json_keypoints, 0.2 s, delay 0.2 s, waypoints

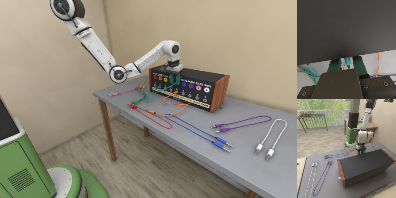R 758 -340 984, 25 -2 -97, -6 -100 1, 30. Base. Camera 4 -770 1289, 67 60 -45, 66 -75 -3
{"arm": {"points": [727.1, -337.7, 1100.3, 759.0, -315.3, 984.1, 756.2, -365.0, 984.4]}, "base": [0.0, 0.0, 0.000]}

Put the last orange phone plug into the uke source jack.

{"arm": {"points": [722.8, -344.6, 1105.8, 755.4, -322.0, 989.9, 752.5, -371.7, 990.0]}, "base": [0.3, 0.2, 0.000]}
